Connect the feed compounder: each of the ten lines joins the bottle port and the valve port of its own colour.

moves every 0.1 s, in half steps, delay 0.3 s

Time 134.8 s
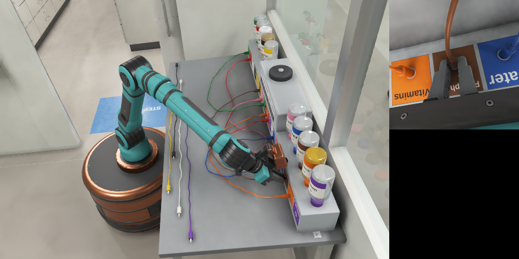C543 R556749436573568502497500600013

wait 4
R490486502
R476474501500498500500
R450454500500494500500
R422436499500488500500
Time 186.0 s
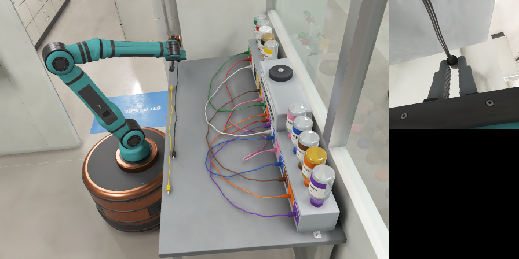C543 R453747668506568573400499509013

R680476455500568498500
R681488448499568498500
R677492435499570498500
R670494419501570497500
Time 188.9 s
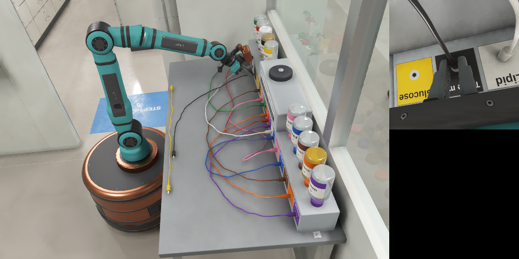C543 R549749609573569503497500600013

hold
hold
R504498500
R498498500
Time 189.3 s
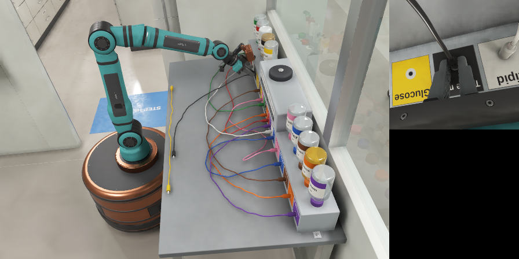C543 R550749610572569502497500600013

R496498500
hold
hold
R496498500500500498510
R498498500500500500509
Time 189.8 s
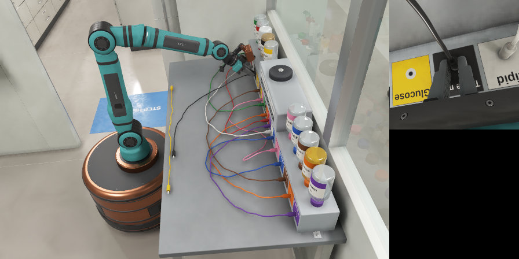C543 R550749610573569502497500600013

hold
hold
hold
hold
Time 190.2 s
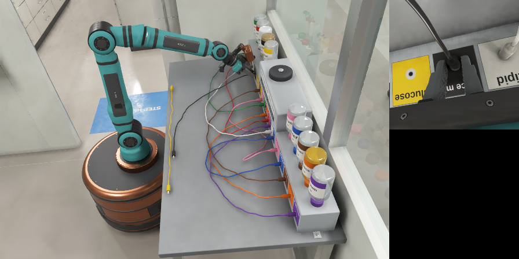C543 R550749610573568502497500600022

R496494498
R488486498
R472472497500502498500
R446454498500508498500
R420438498500512500500
R394424494500518500500
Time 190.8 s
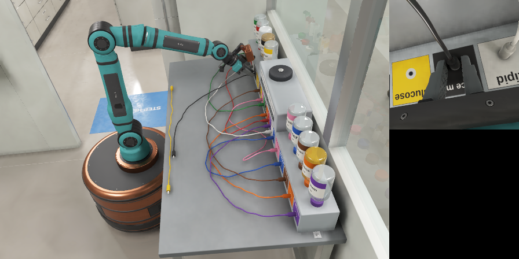C543 R550748609573569502497500600022

R374418486500524500500
R363424463500532500500
R360436434500540500500
R366454405500544500500
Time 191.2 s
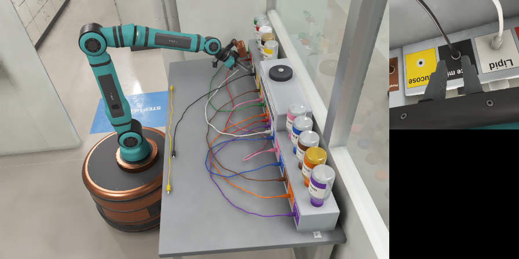C543 R537739609573568497504500600022

R373466386498548500500
R380478371498550500500
R386484362498550501500
R389490357500550500500
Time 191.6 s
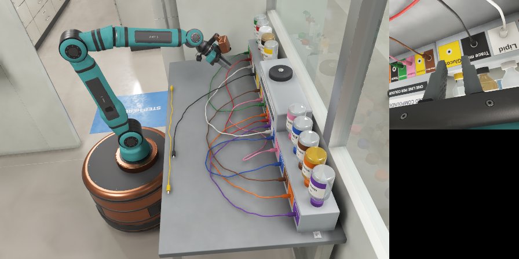C543 R516729599571568483524499597022

R394496352499550503500
R396500351499552503500
R399502349498552501500
R401504349498552501500
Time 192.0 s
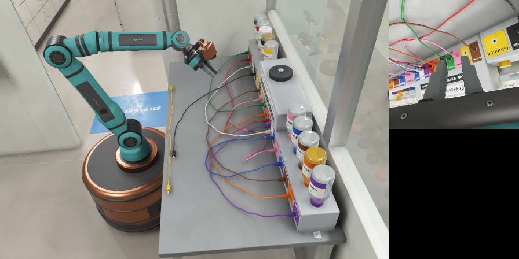C543 R500727580565568467546499589022

R403506347498550501500
R405510346499550501500
R406514346499552501500
R408520347499554502500
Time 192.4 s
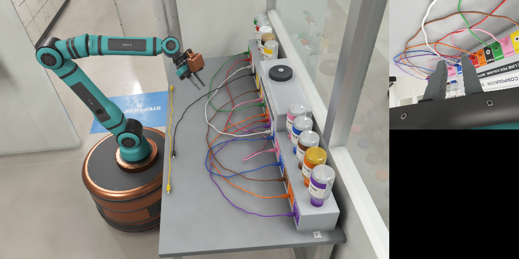C543 R484727557554568450568499573022

R408526349499554502500
R411538350499554502500
R413550353497556501500
R422566365497554501500
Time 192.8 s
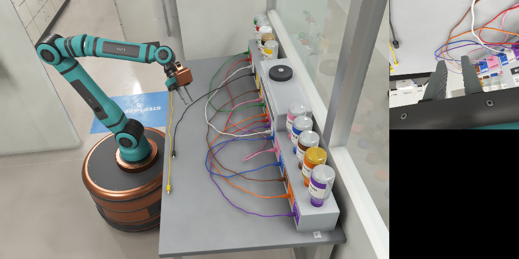C543 R468730530536569436587499548022

R435578385497550501500
R453580416500542502500
R472572444500532502500
R486550470
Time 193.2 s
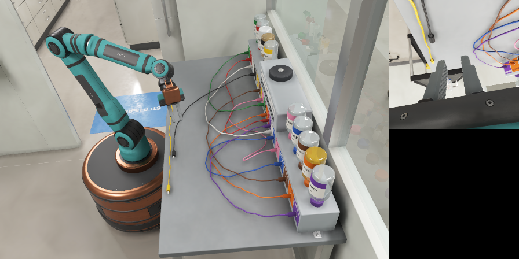C543 R455738507516568429598499521022

hold
hold
hold
hold
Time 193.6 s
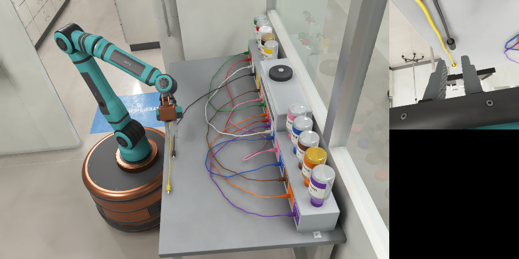C543 R450748499504568427600500505022

hold
R498502492
R499508484
R499516470
R500524460
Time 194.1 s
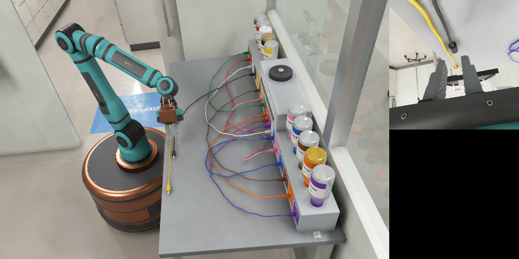C543 R450750498503568427600500504022

R500532454
R500536456
R500534464
R499528478
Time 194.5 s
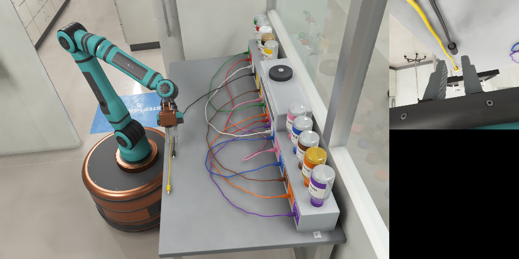C543 R450752494503568427600500504022

R499518488
R498510496
hold
hold
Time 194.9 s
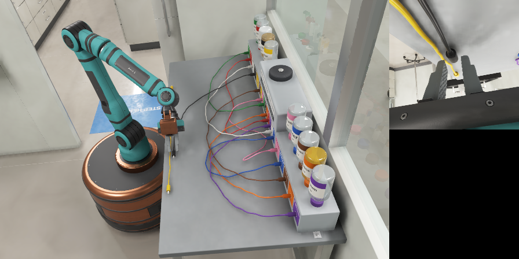C543 R451758488503568427600500504022

hold
R498498500500500500478
hold
hold
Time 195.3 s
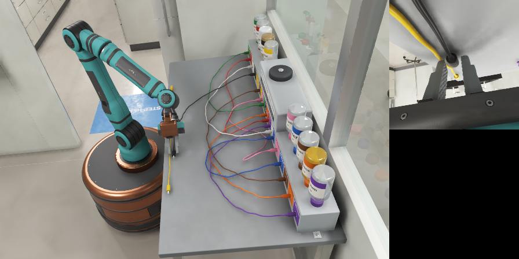C543 R451759487503568427600500504022

hold
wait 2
R502482502
R506464502500496498500
R524436507500488498500
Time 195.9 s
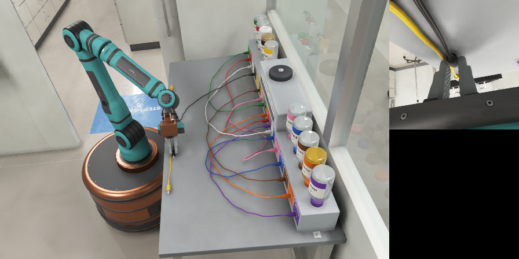C543 R450759487503568427600501504013

R543416512500478498500
R579410523500462500500
R612416532500448500500
R637436542500438500500
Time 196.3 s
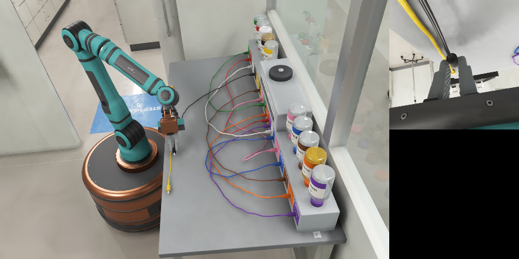C543 R452753488505568427600500507013

R653454548500434498500
R660472552499432497500
R663484556499430497500
R661490564499430497500
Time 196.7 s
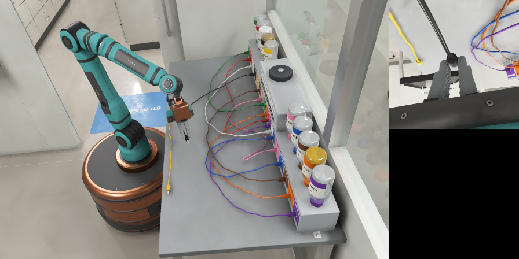C543 R473740494527569433593501538013

R658494572501430498500
R653494583501432498500
R648494594500432497500
R641494608500432497500
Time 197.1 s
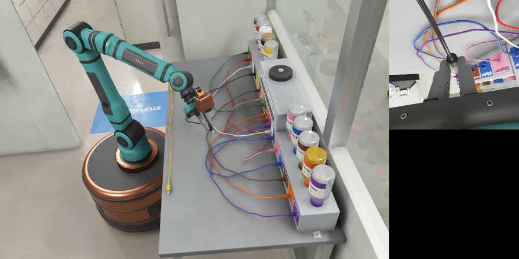C543 R499738503550569447572501569013

R634494618500430497500
R628500622502430499500
R622508615501432497500
R610528592501436497500
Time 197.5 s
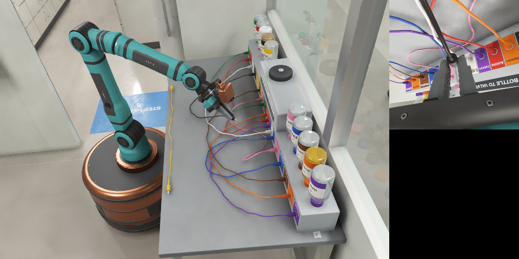C543 R519738516564569465547501588013

R595546564501444498500
R575554536502458498500
R554552517502472498500
R532536507
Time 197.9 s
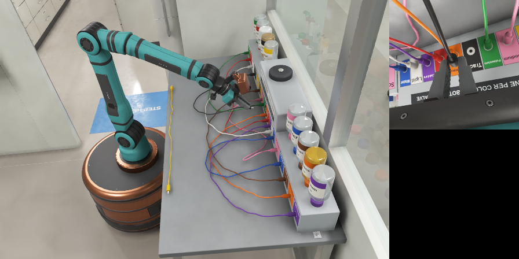C543 R540741534572569493509501600013

hold
hold
hold
hold
